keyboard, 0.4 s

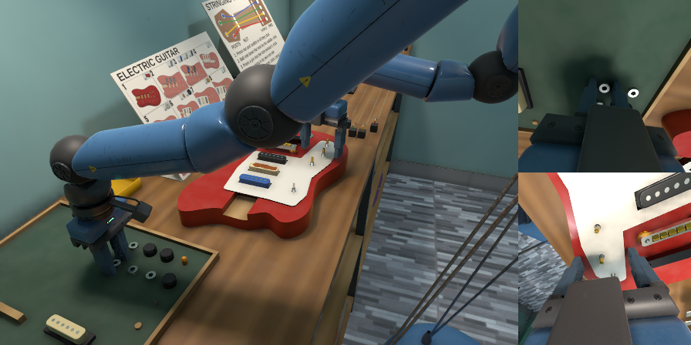R 133 454 790, 0 100 0, -82 0 57, 78. L -291 507 486, 0 100 0, 40 0 92, 27. Base. Camera 529, -2 55 83, 100 4 0

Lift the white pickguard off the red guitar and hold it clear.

R> f13 L> x1
